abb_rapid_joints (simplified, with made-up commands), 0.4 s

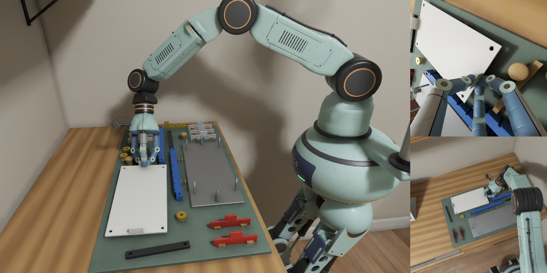R joints 14 54 74 39 61 54, 593 -17 897, 2 54 -84, -3 -84 -54, 2, tips 0 -13 146, 6 5 146, -4 4 147. Torso joints 308. Base. Camera 524 690 1353, -14 -87 -47, -99 15 2
MoveAbsJ [14.2,53.9,73.9,39.0,61.1,54.1], v10, fine, tool0;
g_MoveTo 1.7;
Set_thumb [0.0,-13.0,145.8];
Set_index [5.9,4.5,146.0];
Set_middle [-4.2,4.4,146.8];
Set_torso [308.1];
Set_base [0.0,0.0,0.0];

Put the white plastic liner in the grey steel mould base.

MoveAbsJ [14.7,50.5,75.3,38.7,63.1,54.9], v80, fine, tool0;
g_MoveTo 23.9;
Set_thumb [0.0,9.3,132.3];
Set_index [-20.3,-11.3,123.7];
Set_middle [23.7,-14.0,121.4];
